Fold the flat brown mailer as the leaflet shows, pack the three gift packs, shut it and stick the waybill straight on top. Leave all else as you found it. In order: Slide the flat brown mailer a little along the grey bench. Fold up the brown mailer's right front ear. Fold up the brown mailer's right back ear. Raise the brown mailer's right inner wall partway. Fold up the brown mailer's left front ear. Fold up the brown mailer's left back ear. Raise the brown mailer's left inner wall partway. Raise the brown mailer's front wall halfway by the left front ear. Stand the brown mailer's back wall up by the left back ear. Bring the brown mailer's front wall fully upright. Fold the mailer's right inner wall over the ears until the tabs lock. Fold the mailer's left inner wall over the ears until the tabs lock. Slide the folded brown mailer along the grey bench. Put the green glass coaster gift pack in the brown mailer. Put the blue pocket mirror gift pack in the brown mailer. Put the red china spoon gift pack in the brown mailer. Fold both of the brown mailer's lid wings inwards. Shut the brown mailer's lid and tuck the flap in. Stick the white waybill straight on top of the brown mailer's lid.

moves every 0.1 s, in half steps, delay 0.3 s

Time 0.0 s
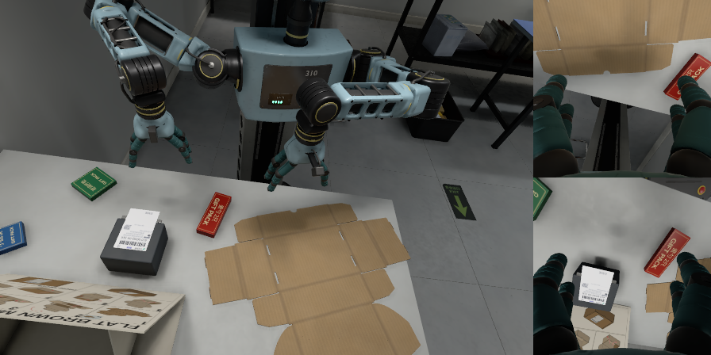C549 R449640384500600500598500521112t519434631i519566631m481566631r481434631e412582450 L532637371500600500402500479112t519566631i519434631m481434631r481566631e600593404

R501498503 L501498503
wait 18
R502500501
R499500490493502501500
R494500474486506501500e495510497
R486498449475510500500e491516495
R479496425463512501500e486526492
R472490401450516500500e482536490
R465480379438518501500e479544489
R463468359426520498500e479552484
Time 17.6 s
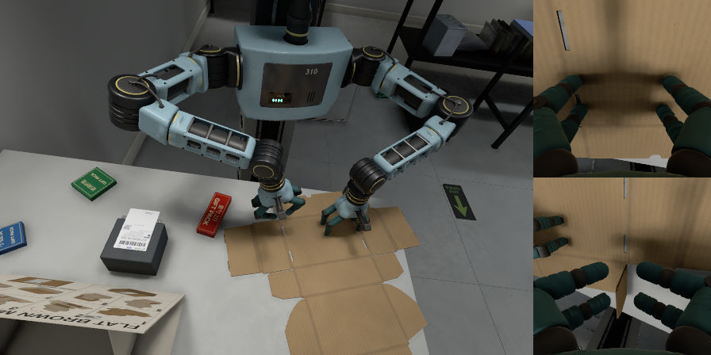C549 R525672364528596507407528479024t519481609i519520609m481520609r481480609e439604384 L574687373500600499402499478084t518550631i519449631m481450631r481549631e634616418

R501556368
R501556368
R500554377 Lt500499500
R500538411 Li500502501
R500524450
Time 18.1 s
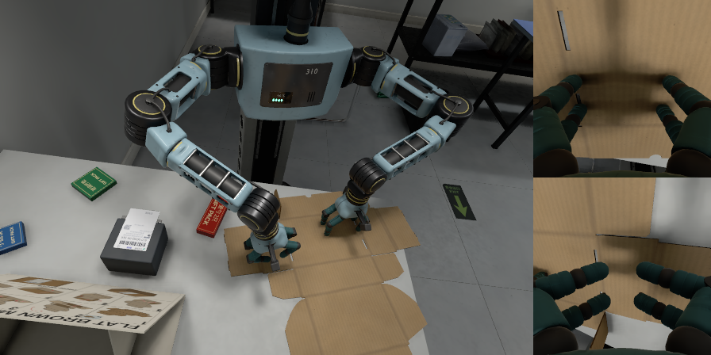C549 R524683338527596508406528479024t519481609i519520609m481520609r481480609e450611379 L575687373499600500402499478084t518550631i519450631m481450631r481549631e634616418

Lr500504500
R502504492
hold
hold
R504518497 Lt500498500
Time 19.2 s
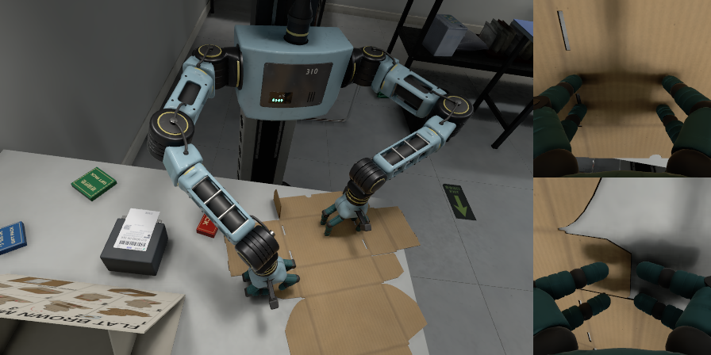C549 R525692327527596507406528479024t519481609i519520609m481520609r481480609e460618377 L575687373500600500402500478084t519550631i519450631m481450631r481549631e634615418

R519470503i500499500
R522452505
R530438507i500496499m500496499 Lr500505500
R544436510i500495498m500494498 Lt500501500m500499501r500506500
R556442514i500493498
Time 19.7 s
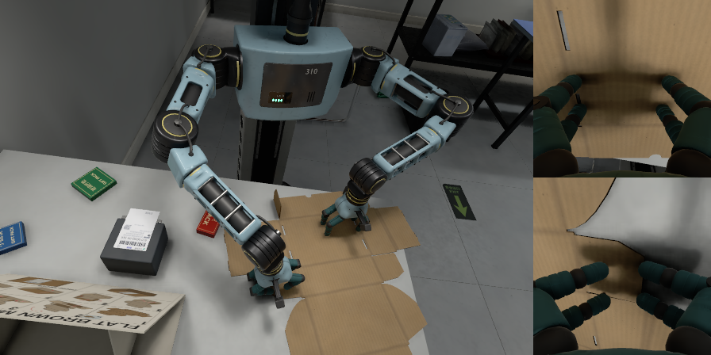C549 R528689328527596506406528479027t519481609i519523610m481523610r481480609e461616376 L575687373499600500403499478083t519549631i519450631m481450631r481549632e634616418

R568454517i500493497m500493497 Li500504501
R576466519i500493498m500493498 Lm500500499r500507499
R583484520i500495499m500494499e556490496 Lm500500499
R581498519m500497501e557494499 Li500504501
R576516519i500500502m500500502 Lm500499500
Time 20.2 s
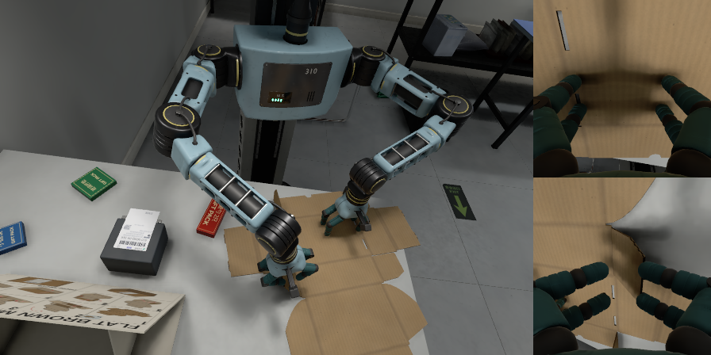C549 R536677329527596506406527479023t519481609i519519608m481519607r481480609e466611376 L574687373499600500403499478084t519549631i519449631m481450632r481549631e634616418

R573532517i500503503m500502503
R567550516i500504504m500504504
R559566514i500506505m500506505 Lm500498500
R547574510i500507505m500507505 Lr500505500
R538568509i500504501m500506503 Lt500498500i500502501
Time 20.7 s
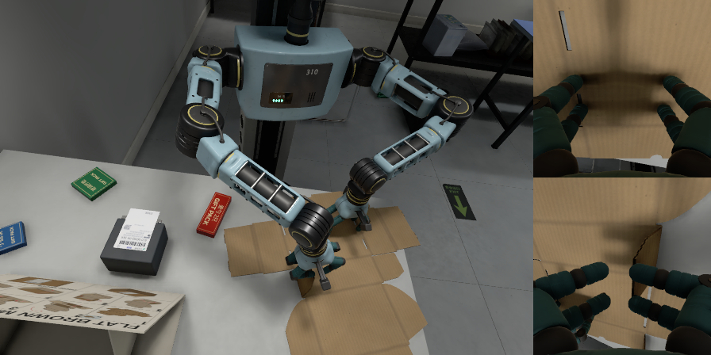C549 R551677333527596506406528478017t519481609i519513606m481513606r481480609e479612375 L575687373500600499403500478084t519551631i519451631m481451631r481550631e634616418

R524550506m500503500 Lm500497500
R512522502m500501499
R499468497
R488420498 Lr500505500
R466386500
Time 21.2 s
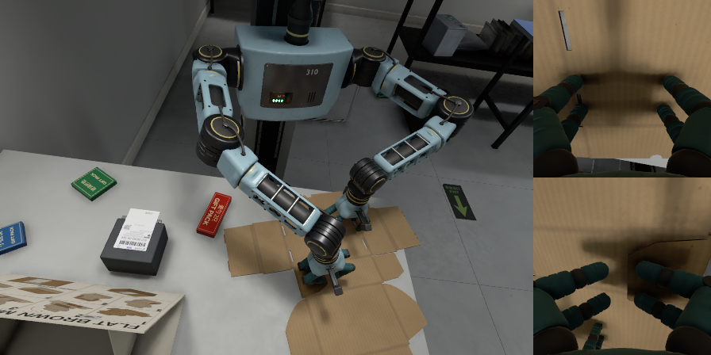C549 R559689335527596507406528479023t519481609i519520609m481520610r481480609e486618377 L575687373500600500403500478083t518550631i519451631m481451631r481550631e634616418

R439384508i500499500 Lt500498501
R402416517m500499500 Lm500497500
R371454528
R352490534e348476520 Lm500496499
R347514535502500501500e354490530 Li500502501
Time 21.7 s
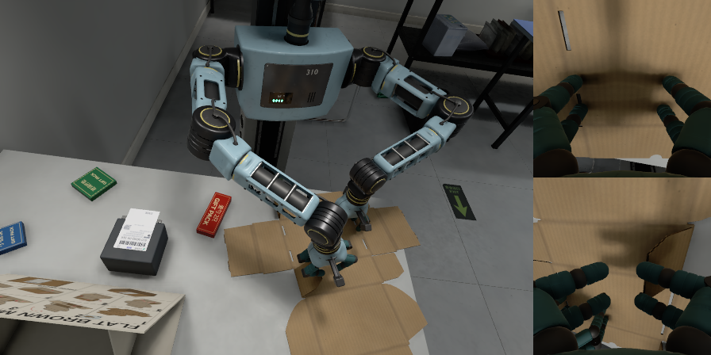C549 R555675335527596506406528479024t519481609i519520609m481520609r481480609e479610376 L575687373500600500403500478083t518550631i519451631m481451631r481550631e634616418

R351536535503500504500e364500540 Lr500505500
R359552533e380512544
R363564530502500505500
R366568530 Li500502502
R368570529502498505500
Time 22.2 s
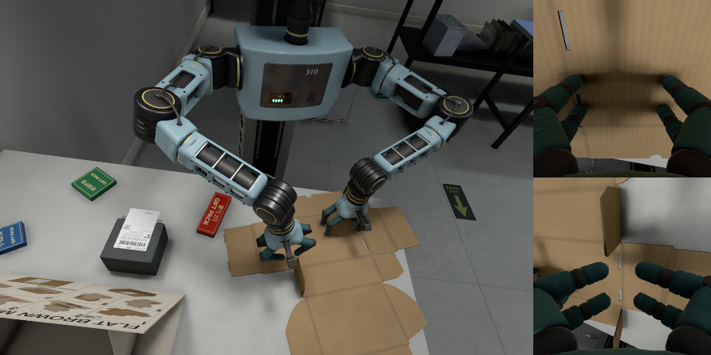C549 R528671341527596505406528479023t519481609i519519609m481519609r481480609e450605379 L575687373499600499403499478083t518550631i519450631m481450631r481550631e634616418

R376566528502498505500
R412548520 Lt500499500m500497500r500506500
R450528512 Li500503501m500499500
Lt501500500m500502500
hold
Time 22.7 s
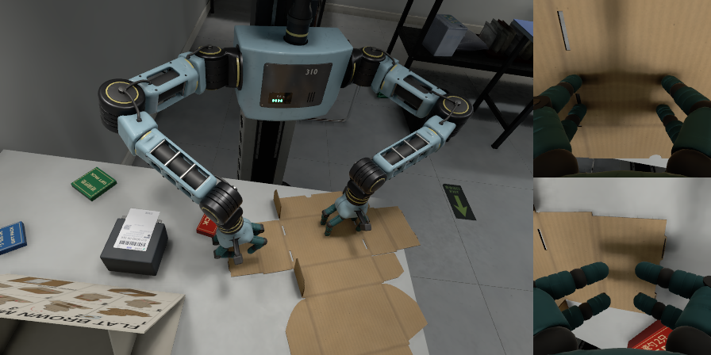C549 R499685347525597505406525478023t519481609i519519609m481519609r481480609e428611392 L575687373500600499403500478083t518549631i519450632m481448631r481549631e634616418

hold
Lr500506500
R503504499
R504518497
R506534497 Lt499500500
R514532499
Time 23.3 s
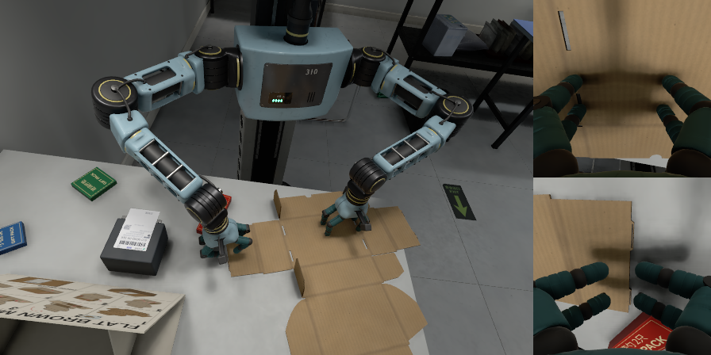C549 R494688349524597506406524478023t519481609i519519609m481519609r481480609e427611393 L575687373500600500403500478083t519550631i519450631m481449631r481550631e634616418

R520522502 Li500502500
R525508504 Lr500506500
R525500504
R519488503
R516474504e504486497 Lm500501501
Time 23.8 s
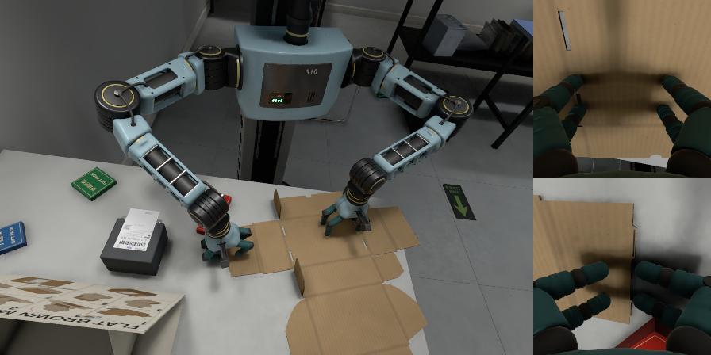C549 R497692348524597506405524478023t519481609i519519609m481519609r481480609e429613391 L575687373500600500403500478083t518550631i519450631m481449631r481550631e634616418

R519458503e503476499
R524444506e503472499
R535438507i500496498m500495498e506476497 Li500503501m500502501r500507500
R544440510i500494497m500494497
R554446513i500493497m500493497 Lt500501500m500503501
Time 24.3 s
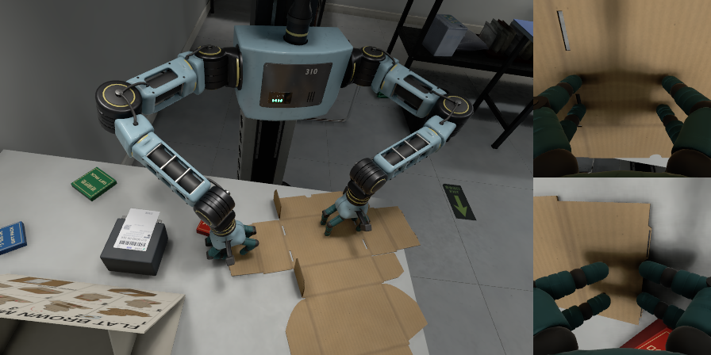C549 R499688349524597506405524478027t519481609i519523611m481523611r481480609e429610390 L575687373499600500403499478084t518549631i519450631m481449631r481549631e635616418

R554456513i500492497m500492497
R516476504i500492497m500492497 Lt501501500m500504501
R470498493m500493498 Lr500508499
R436530484500500496500i500496499 Li500503501
R428558482500500496500i500501501m500501501
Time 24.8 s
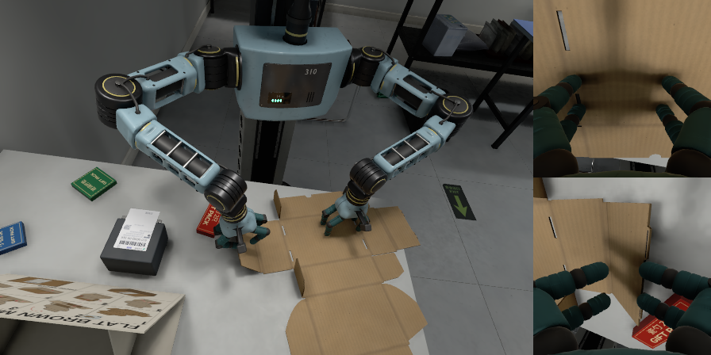C549 R506676351523597505405524478024t519481609i519520608m481520608r481480609e432606389 L575687373499600500403499478084t518550631i519450631m481449631r481549631e634616418

R446584487501500494500i500503502m500504502 Lt500499500
R474592493 Li500501501r500506500
R508572502 Lt500499500
R538536509e523504483
R555486512i500501500 Lt500499500r500506499
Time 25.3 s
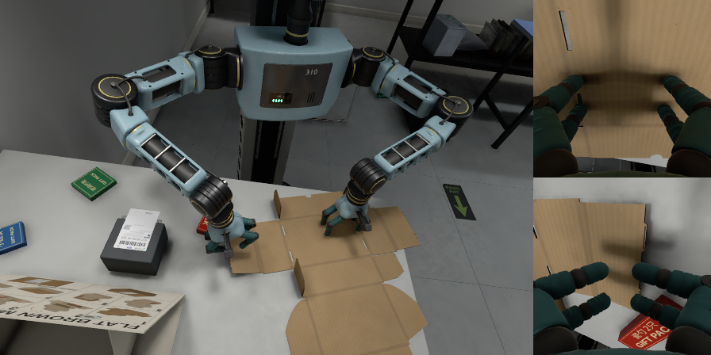C549 R496685348526596506406527478021t519481609i519518608m481518608r481480609e427612393 L575687373500600500403500478083t519551631i519451631m481450631r481551631e634616418

R563446514499500502500
R563418514 Li500501501
R562404515 Lr500506500
R567402516 Lt500499501
R575406518 Lr500505500
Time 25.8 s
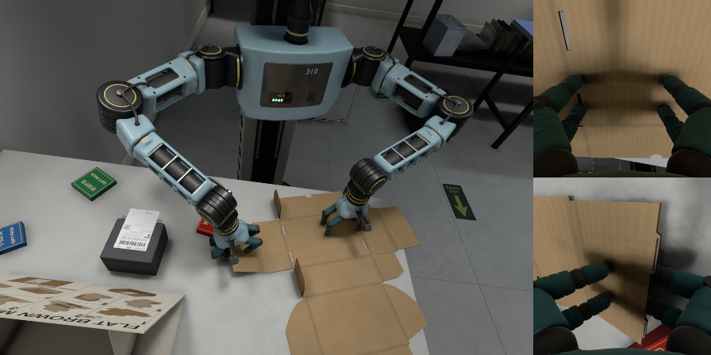C549 R504686350526596506406527478023t519481609i519520609m481520609r481480609e431610389 L575687373500600500403500478083t519550631i519451631m481450631r481550631e634615418

R585416519e550460475 L502524501500500500500t500499501m500504501
R593428521e560456473
R598444521e568464471
R600458522m500499500 Lm500504500
R597472523i500499500 Lm500505500r500499500
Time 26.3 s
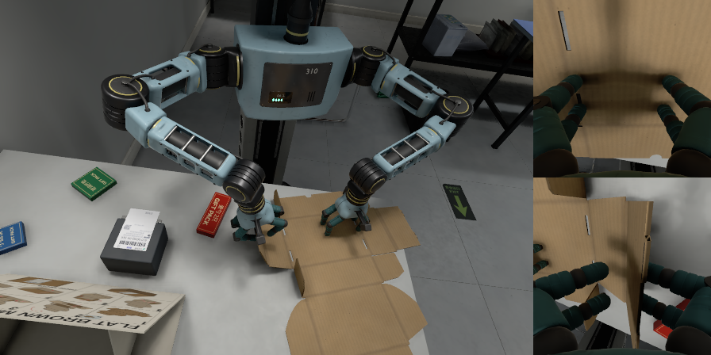C549 R516670353526596506406526478024t519481609i519520609m481520609r481480609e436604386 L575687373500600500403500478083t519550631i519450631m481449631r481551631e634615418

R583480520499500502500 Lr500497500
R533476506500500504500 Li500501500r500496500
R479464493498500508500 Lr500495500
R449442486499500511500 Lm500505501
R451430489497500514500 Lr500496500
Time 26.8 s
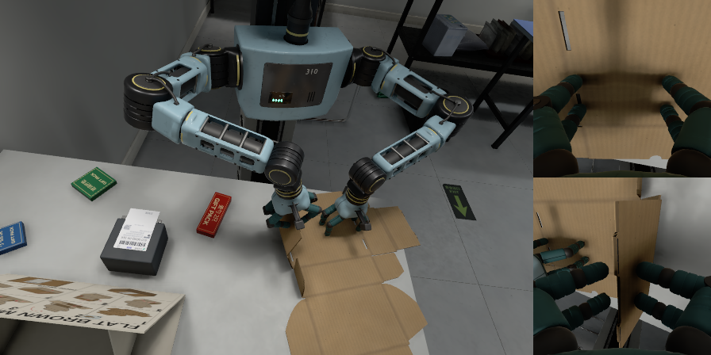C549 R536660358525597506406526478023t519481609i519520609m481520609r481480609e452598380 L575687373500600499403500477083t518550631i519450631m481450631r481553631e634616418

R492456514496500520500 Lt500499500r500496500
R536498538495500527500 L504520502r500496501
R567534557495500531500e598474483 L504502502r500497501
R578548562493500530500e611480485 L504484502m500506502
R557536549 L504480502
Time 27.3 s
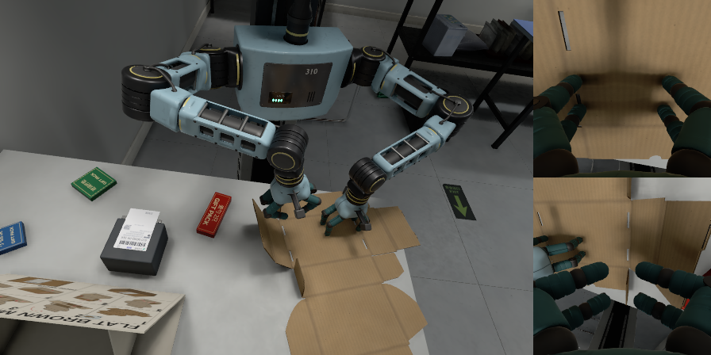C549 R530651357518598504404518478023t519481609i519519609m481519609r481480609e450594382 L575687373500600499403500477083t518549631i519450631m481449631r481550630e634616418

R532520533496500512500 Lm500501500
Lt500501500i500499500m500497499r500501500
Lm500496499r500502500
hold
hold
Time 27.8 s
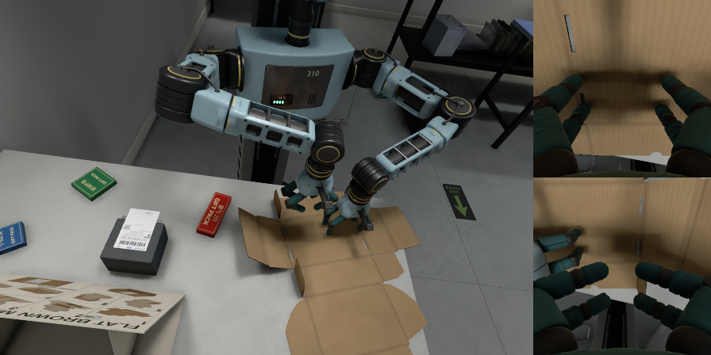C549 R542657367500600500403500478023t519481609i519519609m481519609r481480609e467590380 L575685373500600500403500478082t518549631i519451631m481454632r481548631e635615418

L499500502
hold
R496500503
L498498504
R496500503
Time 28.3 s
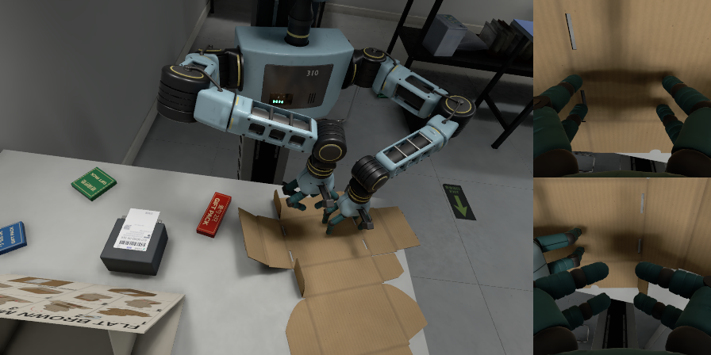C549 R542657367500600500403500477023t519481609i519519609m481519609r481480609e467590380 L575685373500600500403500478083t518550631i519450631m481451631r481549631e635614418

R498500504 L498500504
hold
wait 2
R519548508t500494500i500505500m500505500r500495500 L530494537497500510500t500494500i500505500m500506499r500495500
R537596511t500484509i500517510m500517510r500483510 L561488572496500520500t500489490i500511489m500512488r500489489
R547630514t500478519i500520519m500520519r500481519 L587482599494500528500t500488488i500511489m500512487
